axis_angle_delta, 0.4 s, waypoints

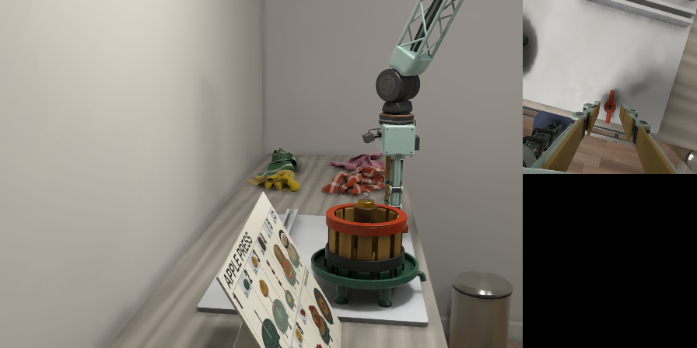R 548 -445 83, 0 0 -100, 12 -99 0, 50. Base. Camera 638 1205 558, 15 -96 -22, -99 -16 -1

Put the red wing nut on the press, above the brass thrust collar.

position: -0.1 0.0 -3.8; rotation: -0.23 -0.03 -0.97 0.5
base: 0.0 0.0 0.0
